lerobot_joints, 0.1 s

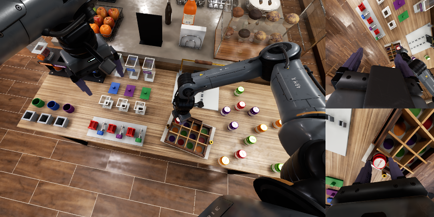R joints 68 54 -102 108 -65 -21 65, 374 -276 845, 0 0 -100, -97 24 0, 49. L joints 127 -6 -114 70 -78 44 163, 508 -49 1244, 0 0 -100, 0 -100 0, 94. Torso joints 735. Base. Camera 207 -36 1605, 32 -24 -91, -60 -80 0
{"right_j1.pos": 68.0, "right_j2.pos": 54.1, "right_j3.pos": -101.6, "right_j4.pos": 108.4, "right_j5.pos": -65.2, "right_j6.pos": -21.2, "right_j7.pos": 64.5, "right_grip.pos": 52, "left_j1.pos": 127.2, "left_j2.pos": -6.4, "left_j3.pos": -113.9, "left_j4.pos": 69.7, "left_j5.pos": -77.8, "left_j6.pos": 44.2, "left_j7.pos": 162.9, "left_grip.pos": 100, "t1.pos": 735.4, "forward.pos": 0.0, "left.pos": 0.0, "turn_left.pos": 0.0}

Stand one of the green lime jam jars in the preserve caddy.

{"right_j1.pos": 70.5, "right_j2.pos": 57.6, "right_j3.pos": -100.1, "right_j4.pos": 112.1, "right_j5.pos": -68.7, "right_j6.pos": -19.4, "right_j7.pos": 65.5, "right_grip.pos": 52, "left_j1.pos": 127.2, "left_j2.pos": -6.4, "left_j3.pos": -113.9, "left_j4.pos": 69.7, "left_j5.pos": -77.8, "left_j6.pos": 44.2, "left_j7.pos": 162.9, "left_grip.pos": 100, "t1.pos": 735.4, "forward.pos": 0.0, "left.pos": 0.0, "turn_left.pos": 0.0}
